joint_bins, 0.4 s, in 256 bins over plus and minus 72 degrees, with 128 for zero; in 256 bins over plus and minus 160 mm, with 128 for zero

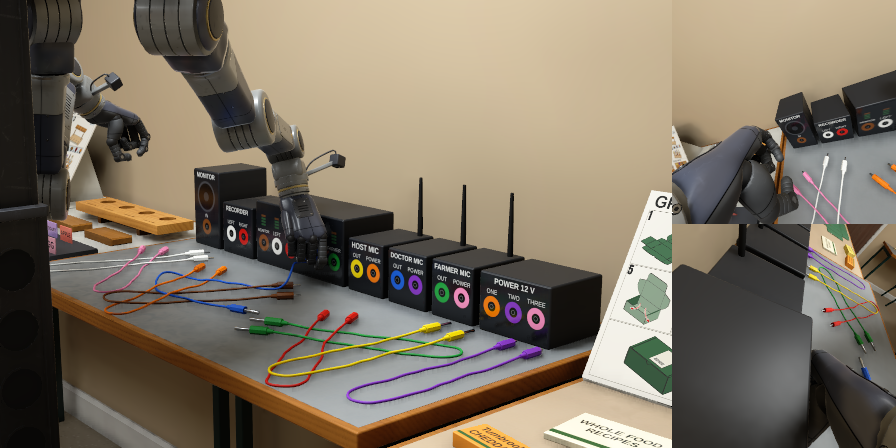R joints -36 60 -13 12 -3 -87 152, 530 64 32, 18 24 -95, -29 -91 -29, 11, tips 14 29 105, 18 65 107, 6 44 68, -10 41 60, -22 40 54. L joints 92 7 -34 120 37 -90 -20, 356 420 213, 21 -14 -97, -92 -36 -15, 12, tips 17 -28 106, 17 -66 108, 6 -43 74, -10 -40 66, -21 -39 60. Torso joints 681. Base. Camera -681 -1439 504, 63 75 -20, 76 -65 0

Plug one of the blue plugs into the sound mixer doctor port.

130 118 128 153 127 113 128 42 130 127 128 128 128 129 128 127 131 128 128 129 128 128 130 128 128 128 128 128 128 128 31 128 128 128 128 128 128 128 128 128 128 128 128 128 128 128 128 128 128 128
